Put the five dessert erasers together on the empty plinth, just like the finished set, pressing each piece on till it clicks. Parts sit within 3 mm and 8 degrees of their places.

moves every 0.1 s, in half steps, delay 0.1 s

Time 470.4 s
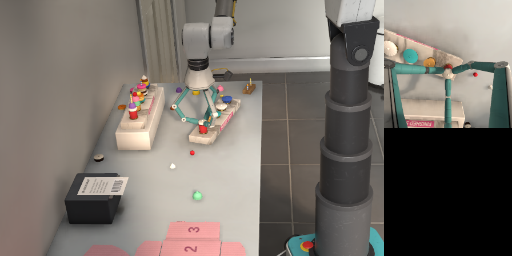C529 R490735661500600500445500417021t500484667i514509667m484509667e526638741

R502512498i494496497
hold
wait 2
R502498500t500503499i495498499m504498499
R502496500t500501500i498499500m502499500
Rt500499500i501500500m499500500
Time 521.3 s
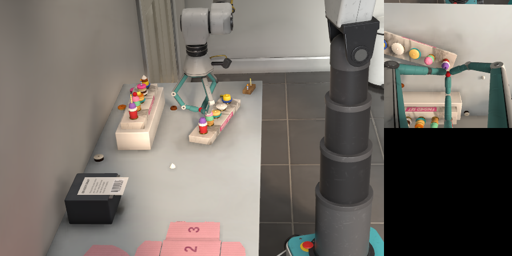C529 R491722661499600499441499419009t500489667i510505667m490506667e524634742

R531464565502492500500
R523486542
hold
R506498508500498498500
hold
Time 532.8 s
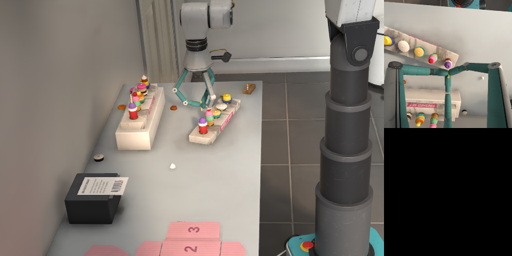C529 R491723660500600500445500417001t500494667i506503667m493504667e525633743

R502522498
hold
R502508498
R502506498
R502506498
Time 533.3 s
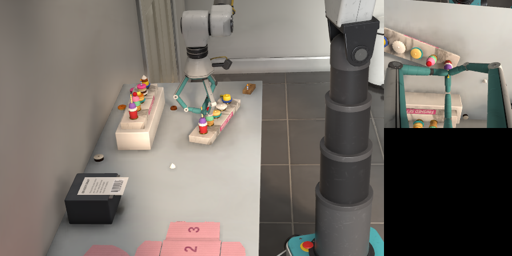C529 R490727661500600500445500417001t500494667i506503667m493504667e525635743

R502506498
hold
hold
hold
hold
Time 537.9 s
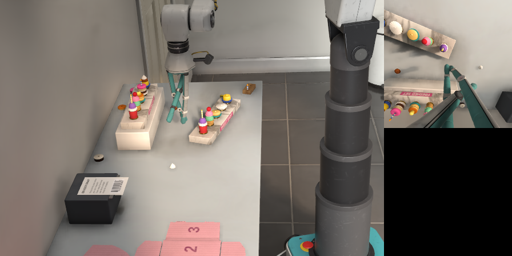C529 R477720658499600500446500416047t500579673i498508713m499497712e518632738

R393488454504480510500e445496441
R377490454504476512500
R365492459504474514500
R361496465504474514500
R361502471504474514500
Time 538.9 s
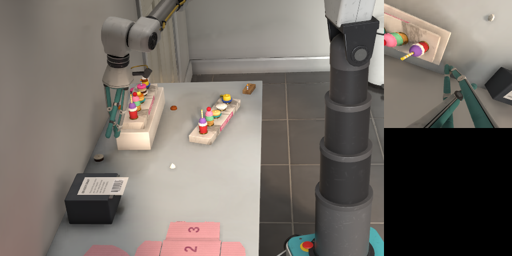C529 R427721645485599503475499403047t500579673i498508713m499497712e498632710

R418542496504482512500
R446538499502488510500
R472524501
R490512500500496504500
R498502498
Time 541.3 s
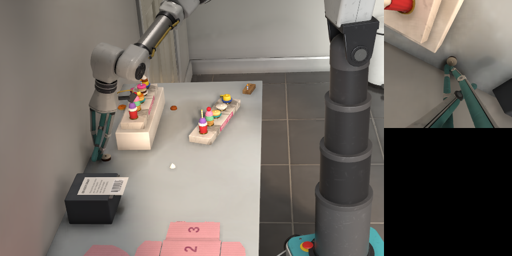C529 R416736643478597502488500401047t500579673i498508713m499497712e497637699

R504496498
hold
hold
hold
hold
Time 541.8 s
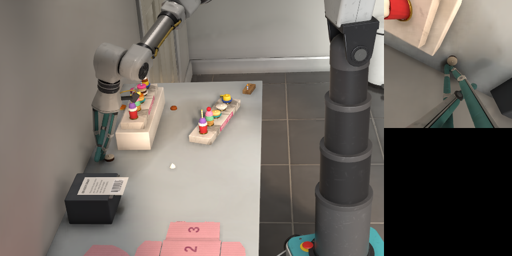C529 R417736642478597503488500401047t500579673i498508713m499497712e497637700

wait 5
R504484498
R506468498
R514438498
R524414498e493464542
R538390495
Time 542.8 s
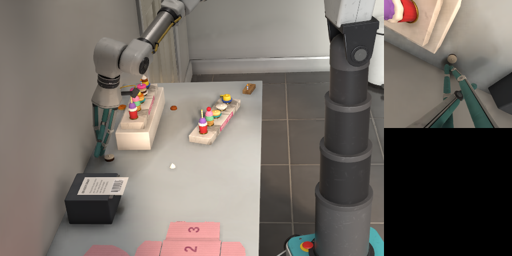C529 R418731642478597502488500401047t500579673i498508713m499497712e497636702

R550376495
R558368491
R564370491
R566378491
R564394491
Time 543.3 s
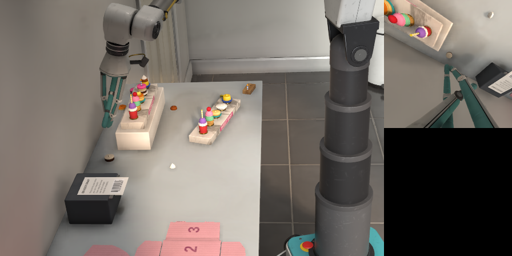C529 R429705640477597502488499401047t500579673i498508713m499497712e497626714

R554424493e501470526
R542454493
R528480495
hold
hold
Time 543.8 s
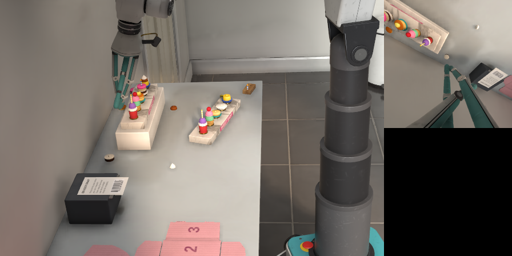C529 R437695640478597502488500401047t500579673i498508713m499497712e497622718

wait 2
Rt500493506i503500500m496505501
Rt500456529i525510502m475517503
Rt500410539i555525498m449533499
Rt500375525i572534489m439537492
Rt500382499i559529485m443534485
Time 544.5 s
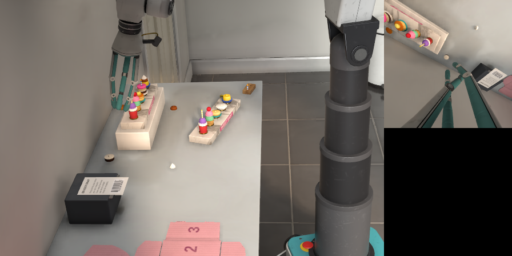C529 R437695640478597502488500401047t500529704i525519715m474514715e497622718

hold
Rt500464488
Rt500487494
hold
Rt500504499i495497499m504498499
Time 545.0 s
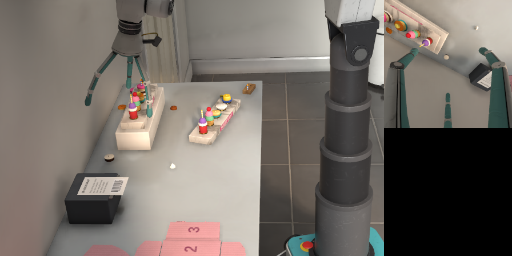C529 R437695640478597502488500401175t500405700i583548700m417548700e497622718

R502496498t500511500i490495500m509495500
Rt500512500i490494500m509495500
R502494498t500512500i490494500m510494500
Rt500512500i490494500m509495500
R504494498t500512500i490495500m509495500
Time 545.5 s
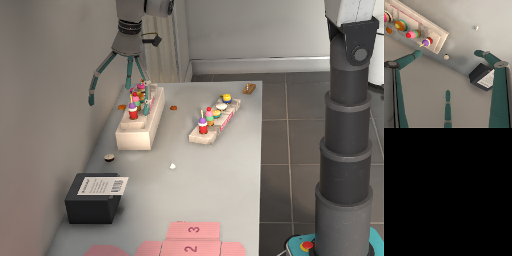C529 R437695639478597502488500401146t500421700i569540700m431540700e497622718

R500502500500506500500t500512500i490494500m509495500
R496516500498518498500t500512500i490494500m509495500
R490532500498530498500t500512500i490494500m509495500
R486544498496542496500t500512500i490494500m509495500
R484550498494548496500t500512500i490494500m509495500
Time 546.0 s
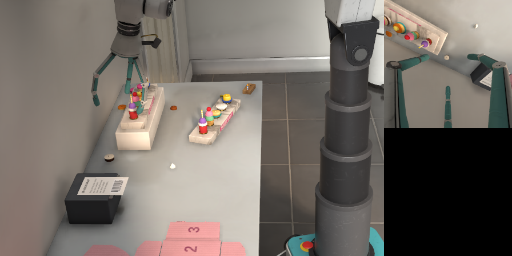C529 R436697640479598503480499402112t500440700i554531700m444533700e497623717

R486552500494550494500t500512500i490494500m509494500
R486552500494550496500t500512495i490494500m510494500
R486552500494550494500t500512483i490494491m510494499
R484552498494550496500t500512473i489494481m510494492
R484554500494550496500t500511476i490494471m511494481
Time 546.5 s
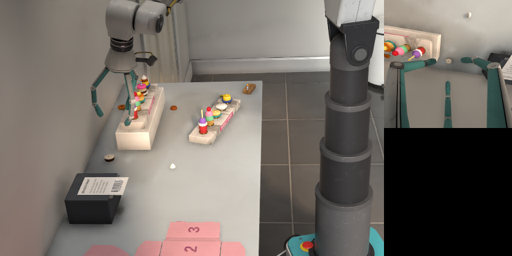C529 R433707640484599506449497414073t500461692i537521697m459523700e497629711

R486554500494550496500t500509486i491495478m510494471
R484552500494550496500t500503495i498499488m509495477
R486554500494550494500t500502499i498499497m502499488e501522470
R484552500494552496500i498499499m502499497
R484552500494552496500t500501499i498499499m503499499
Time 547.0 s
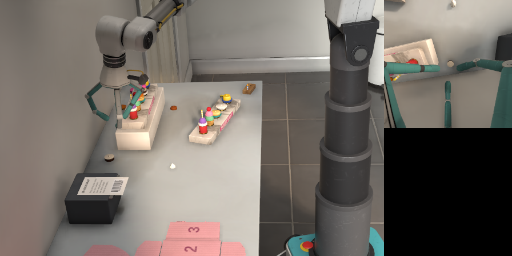C529 R429720640491599506421496439042t500474667i524514667m475514668e498636703

R484552502494552496500t500505497i494496497m509495497
R484552500494550496500t500501500i499500500m501500500
R482552502494550496500t500504499i495497499m503498499
R482552500492550496500t500498502i502501502m497502502
R482552502494550496500m498501501
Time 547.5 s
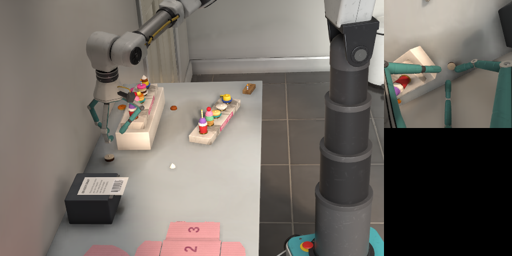C529 R426730641496600504404497471032t500478666i519511666m480512666e498641695

R480548502494548496500
R478542502494546496500
R480532502496536496500
hold
R496506500498510500500
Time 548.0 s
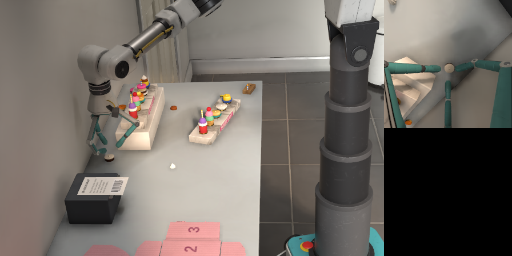C529 R422740641500600501400500501037t500475668i522512667m478513667e498643687

hold
hold
hold
hold
hold
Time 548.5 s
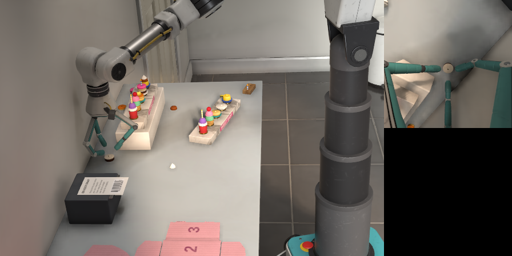C529 R421740641500600500400500504037t500475668i522512667m478513667e498643687

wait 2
R504514498
R504530496
R504538496
R504534496t500503500i497499500m502499500
R502524498t500505500i496498500m504497500
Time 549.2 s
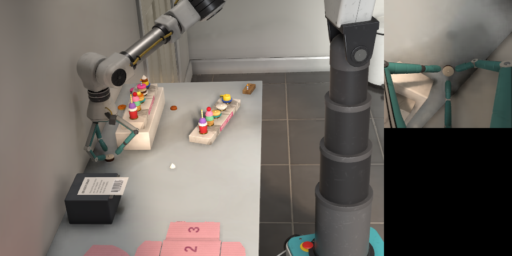C529 R422745641500600500400500504037t500475668i522512667m478513667e499644684

R502516500t500505500i496498500
Rt500505500i496497500m504498500
Rt500505500i496497500m504498500
R504498498t500501500i499500500m501500500
Rt500502498i497499498m502498498
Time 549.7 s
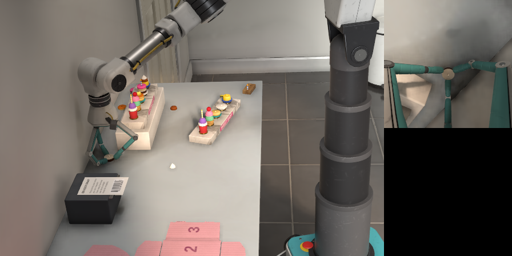C529 R422748641500600500400500504025t500482668i517510668m483510668e499645682

Rt500504497i495497497m505497497
hold
R502488498
R502474498
R512450494502498500500t500503499e495486532
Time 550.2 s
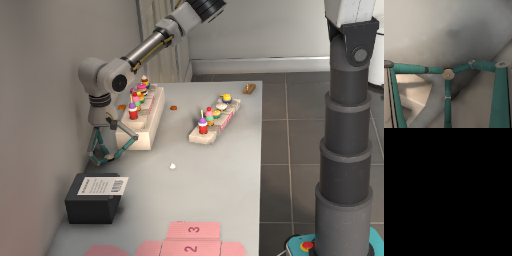C529 R422747641500600500400500504024t500483667i516509667m483509667e499645682

R528424485500492500500i496498498e497484556
R558410481500486500500e506490580
R590410476500482500500e518498594
R618422484500478500500e528504599
R636434493500476498500e538506601
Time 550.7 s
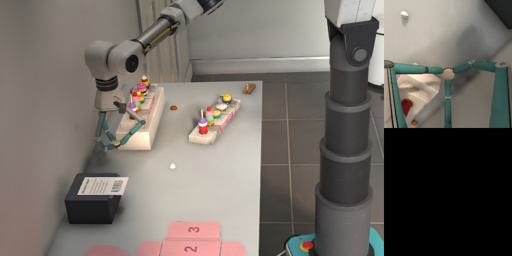C529 R433732638499600500400499495024t500483667i516509667m483509667e501644698

R646446507500476498500e544506603
R648454521500476498500
R649464535500476498500
R645468547500476498500
R643476559500476498500
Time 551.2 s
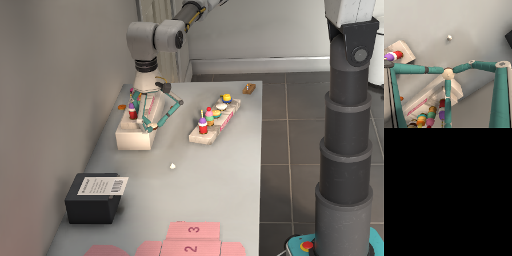C529 R458724641499600500402499480024t500483667i516509667m483509667e509645715

R639480569502476498500
R634486579502474498500e570466609
R626488590500474498500
R618494598500474498500
R610496608500476498500
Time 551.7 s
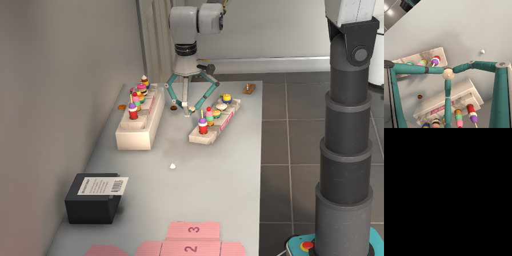C529 R485721656499600500407499464024t500483667i516509667m483509667e523641736

R602502616502476498500
R588504624502476498500
R572510627500476498500
R555514627500478498500
R536516611500480498500
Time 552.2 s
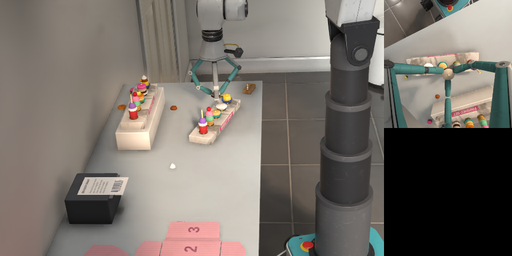C529 R503722680500600500414500449024t500483667i516509667m483509667e540626757

R518516588500484500500
R507514558
hold
R502504512502498500500
hold
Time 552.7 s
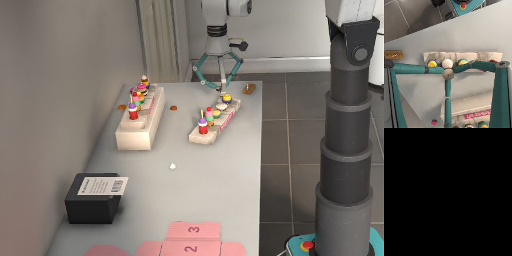C529 R506725695500600500419500442024t500483667i516509667m483509667e549614765

hold
hold
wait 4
R502514498
R504532498
R504554498
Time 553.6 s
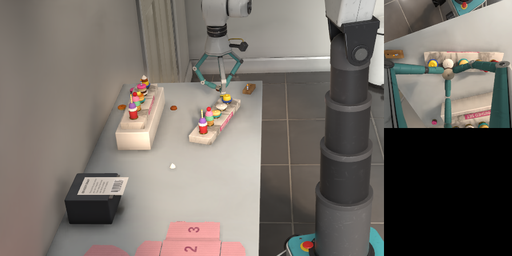C529 R506725695500600500419500442024t500483667i516509667m483509667e549614765

R502564498
R502558498
R502544498
R502526500
R504516500
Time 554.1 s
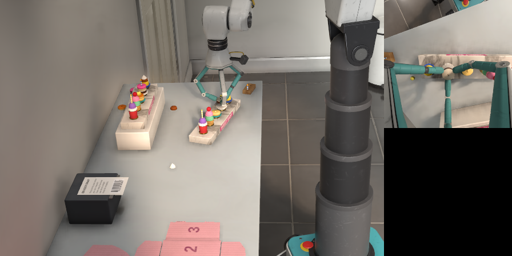C529 R506736695500600500419500442024t500483667i516509667m483509667e549620762

hold
hold
hold
hold
R502506498t500505497i493496496m507497497
R502510498t500507496i491495495m509496496
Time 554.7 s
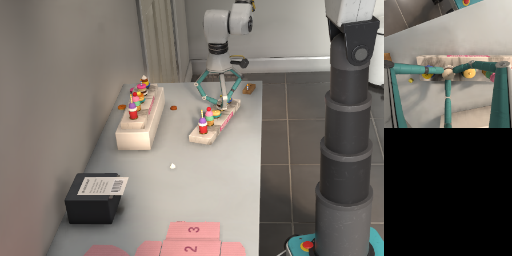C529 R506739695500600500419500442023t500483667i516509667m483509667e549622762

R502510498
R502506498
Rt500506498m509495496
hold
hold
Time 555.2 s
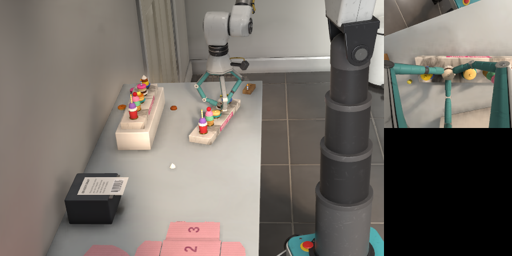C529 R506740695500600500419500441023t500483666i516509666m484509666e549622761

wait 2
R502498498t500503498i495498498m505498498
R502496500t500500499i499500500m501500500
Rt500499500i501500500m499500500
R502494500t500498500i501501500m499501500
R502492498t500498500i502501500m498501500
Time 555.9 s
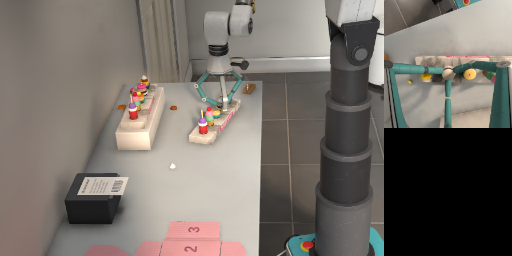C529 R506740695500600500419500441026t500482666i517510667m482510666e549622761

R502486500t500497500i502501500m498501500
R500476502500504500500i502501500m498501500
R498464512500508500500t500497500i502501500m498501500
R487448534500514500500t500496501i503502501m498502501
R471436561500520500500t500496501m498501501
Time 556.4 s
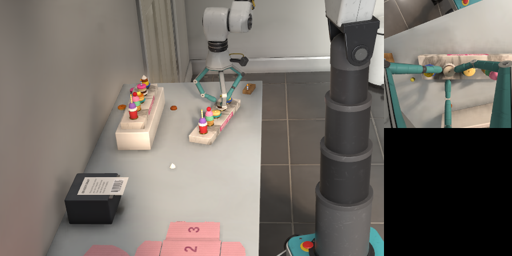C529 R506735697500600500417500444034t500477667i520512667m479512667e549619763

R446440585500526500500
R426450599500530500500
R408468606500532500500i501500500
R398480608500532500500
R390492604500532502500
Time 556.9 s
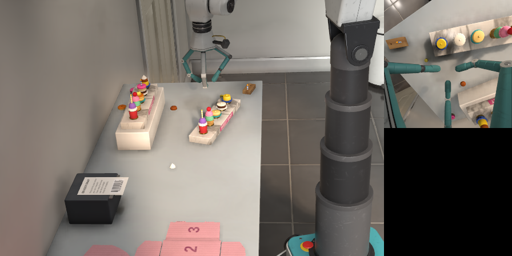C529 R493727713500600500409500459038t500474667i522513668m478513667e551608767

R386500598500532502500
R382508592500534502500e458524481
R380512586500534500500e447536473
R376516580502532500500
R371520575502532500500
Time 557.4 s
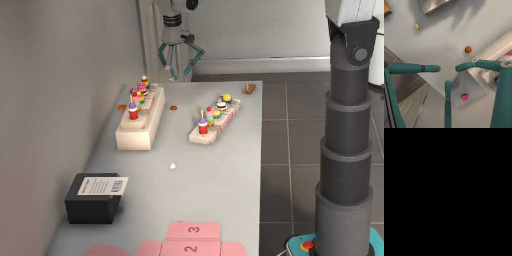C529 R470728733500600499402500481038t500474667i522513668m478513667e546610764

R369526569502532502500
R369532561502532502500
R373536549502532502500
R383538536502528502500
R408536520502524502500
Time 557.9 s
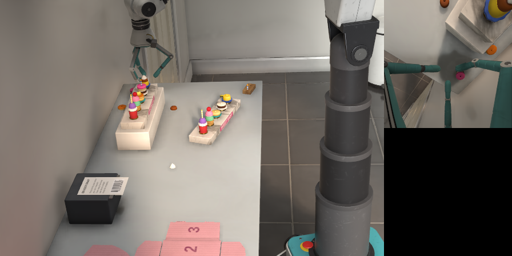C529 R444735746501600499400501503038t500474667i522513668m478513667e530623753

R436530507502516502500
R466518501502510502500
hold
hold
hold
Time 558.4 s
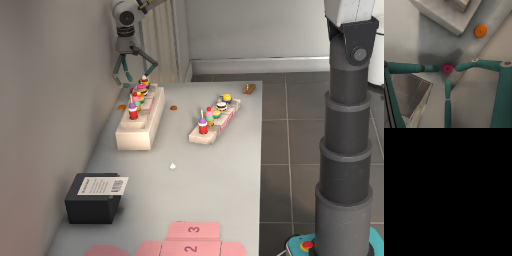C529 R433740748500600500401500512038t500474667i522513668m478513668e518630740

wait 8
R504494498
hold
hold
hold
hold
hold
